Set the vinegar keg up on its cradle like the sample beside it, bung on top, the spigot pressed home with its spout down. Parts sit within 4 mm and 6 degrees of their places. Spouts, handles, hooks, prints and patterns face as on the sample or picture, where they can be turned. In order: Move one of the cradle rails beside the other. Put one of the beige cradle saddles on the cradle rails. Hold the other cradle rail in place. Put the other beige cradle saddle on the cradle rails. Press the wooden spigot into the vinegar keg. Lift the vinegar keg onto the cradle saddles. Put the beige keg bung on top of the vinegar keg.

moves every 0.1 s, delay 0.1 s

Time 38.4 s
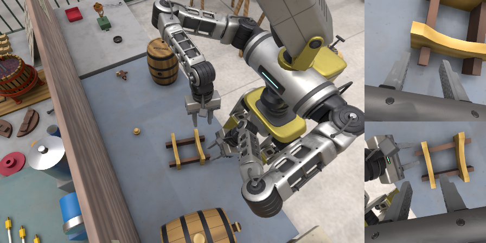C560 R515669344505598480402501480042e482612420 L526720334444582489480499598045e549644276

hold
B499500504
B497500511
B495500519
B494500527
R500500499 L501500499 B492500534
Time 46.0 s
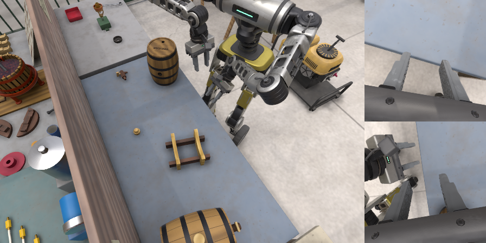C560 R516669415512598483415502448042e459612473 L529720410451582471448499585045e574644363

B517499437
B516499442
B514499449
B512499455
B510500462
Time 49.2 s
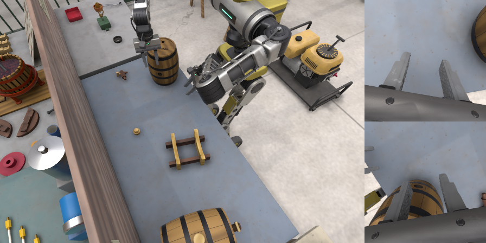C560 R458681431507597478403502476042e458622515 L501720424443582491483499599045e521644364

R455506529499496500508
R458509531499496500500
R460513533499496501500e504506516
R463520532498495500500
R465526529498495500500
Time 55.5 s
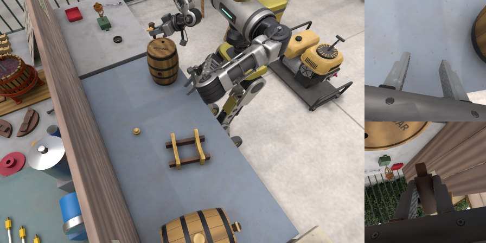C560 R463658461415546527464486408024e474585490 L501720424443582491483499599045e522644364

R519523525512501509500e522513443
R512522517510501506500e509525456
R506515509506501503500
hold
hold
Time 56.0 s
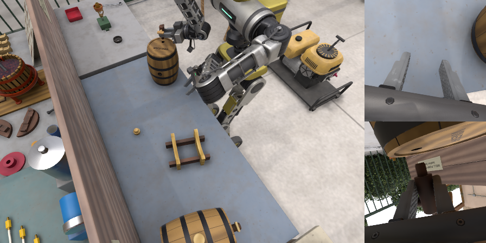C560 R470668471410528534464498407024e484590464 L501720424443582491483499599045e521644364

R500500500
R500501500
R499507500500499499500
R499513499499498498500
R499514499
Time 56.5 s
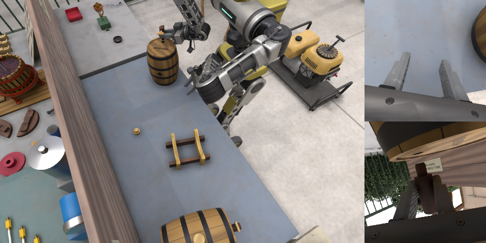C560 R470670471410530533465498406024e484591463 L501720424443582491483499599045e522644364

R500513500
R500512500
R500512500
R501511500500500498500
R501509500499500496500
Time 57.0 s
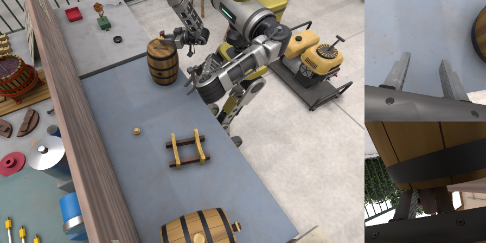C560 R470676471410530532466498406024e483597459 L501720424443582491483499599045e522644364

R501513500498500494500
R502515500498500493500
R501515500
R501514500498500494500
R501509500498500496500
R500505500499500497500
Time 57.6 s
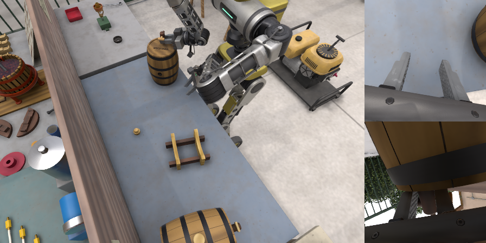C560 R470676471410530532466498406024e482598459 L501720424443582491483499599045e522644364

R500504500499500498500
hold
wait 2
R500501500499500499500
R500499500
hold
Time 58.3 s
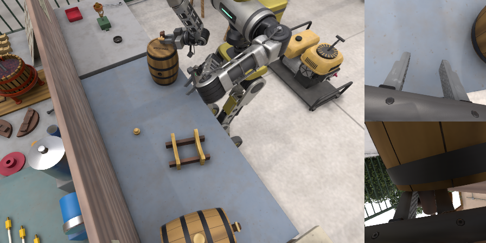C560 R470676471410530532466498406024e483598459 L501720424443582491483499599045e522644364

hold
R502500500499506500500
R504500500499512500500
R505501499499515500500
R506501499499517500500
R506501498499517500500
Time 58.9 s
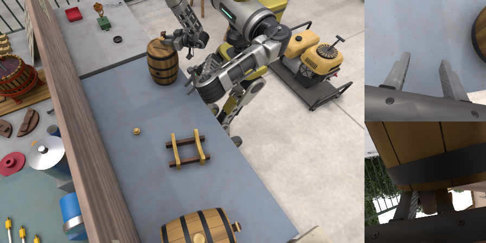C560 R471676471416530545453498412024e482599460 L501719424443582491483499599045e521644364

R506501498499517500500
R506501497499517500500
R505501497499518500500
R505501497499518500500
R505501497499517500500
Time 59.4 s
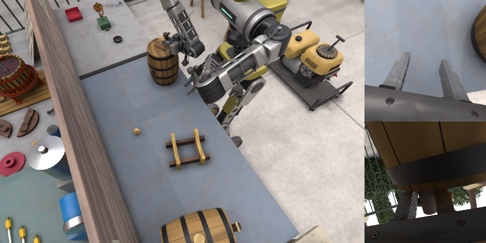C560 R475676470434530569427499432024e479602460 L501720424443582491483499599045e522644364

R505501496499517500500
R504501496499517500500
R504500496499517501500
R504501496499517501500
R503500496499516501500
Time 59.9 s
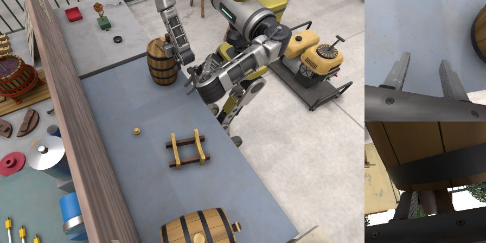C560 R478676468460530586409499458024e477605462 L501720424443582491483499599045e522644364

R502500496499513501500e499503500
R501500498499508501500
hold
hold
R500500500500501501510
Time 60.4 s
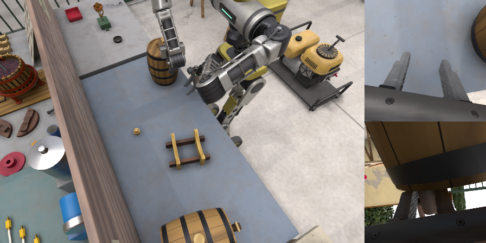C560 R479676467477530592403499476024e476607462 L501720424443582491483499599045e521644364

R500500500500501501509
R500499498499500501500 L500500500501499500500
R503496487 L499497501505496500500
R506491476 L498494501510493500500
R507487475496500498500e510492492 L498493501513491499500
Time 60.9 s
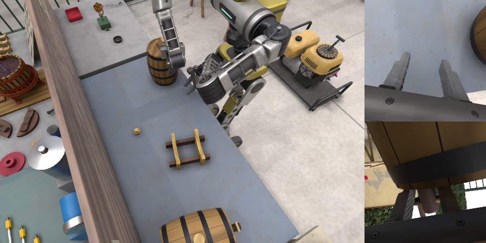C560 R479676464477531592403498476033e476607461 L500719424444582492481496598045e522644363

R506485480491500496500 L497492502515490499500
R505480484488501495500 L497492503515490499500
R504474487486501494500 L498492503515490498500
R500472493485501494500e503464524 L497492502515489497500
R495473501485501494500e504462530 L496492502515489497500
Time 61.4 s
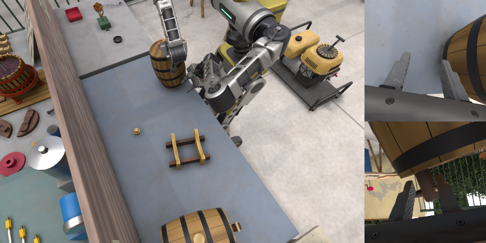C560 R482667454482550585403503477033e478599465 L499715425446584505462471588045e530645355

R491478510485501495500 L495493503515490497500
R488485517484500495500 L495493503514490497500
R486493521484500494500 L495493502514489496500
R485500523484500493500 L495493502514489495500
R485504523484500493500 L494493503514489495500
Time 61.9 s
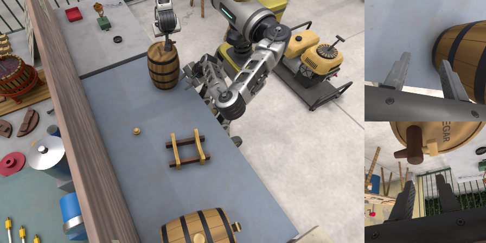C560 R477658460491576565403509476033e474585489 L496710426449584517444452567045e538646348

R485507523484500494500 L494494503514490495500
R486510523483500494500 L493494503514490495500
R486512523483499494500 L493495503514489494500
R486514523483499494500 L492496503513489493500
R487516522483500494500 L492496503513490493540
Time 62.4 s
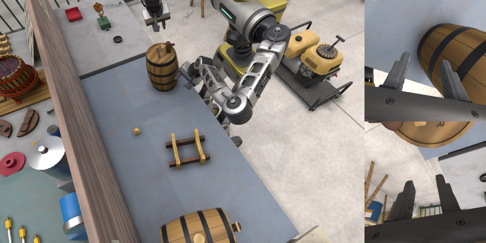C560 R469662473502593537405513472033e469591522 L493707428452583530427444539045e543647345

R487519521483499495500 L492497503513490493540
R488520520483499495540 L492499503513490492540
R488522519483499495540 L491500504513490492535e502502499
R489525518483499495540e518539539 L491502504513490491500e501502500
R490527516483500495540e520539534 L492502505513491491500
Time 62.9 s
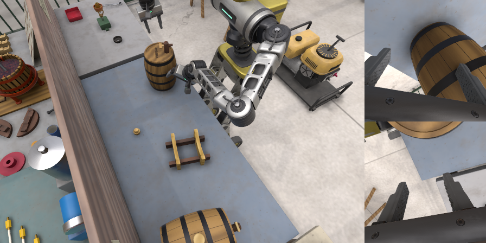C560 R462673484512599505407513466069e475609550 L488706429457580542414449509110e546649344

R490528514483500496532 L493505504512491491500
R492530511483499496500 L494506504512491490500
R494532509483499496500 L495505504512491489500
R496534506482500496500 L494505505511491489500
R497535502482500497500 L495506505511491489500
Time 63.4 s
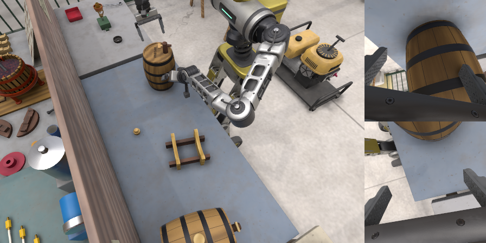C560 R457689491522594473409510461110e485625564 L484708432463576554407467482110e546652345

R500535497482499497500 L496506506511491489500
R502534493483499497500 L496504506511491489500
R504529487484500498500 L497504507510492489500
R507522484486500499500 L497502507508494491500
R505512489492500499500 L499501506505497495500
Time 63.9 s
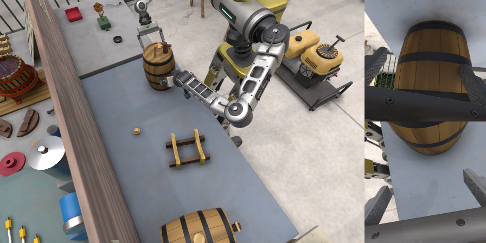C560 R457708488528578444409503458110e486630565 L482711435468571563408493461110e546657347

hold
hold
hold
hold
R503500498498505500500 L502498493501499496500
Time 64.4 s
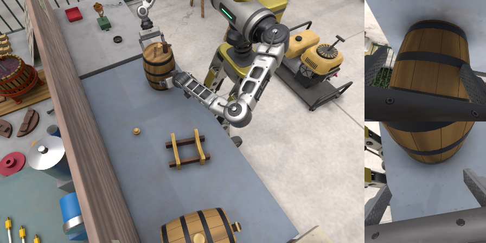C560 R458711485529573438409500458110e484631564 L481711436469569565409499457110e546658348

R506500495495510500500 L504496484502497492500
R509501494494512499500 L503495476503496490500
R509501493493513498500 L502495472503495488500
R509501492492514498500 L500495472502494487500
R508500492492513499500 L498495474502494488500e505491494
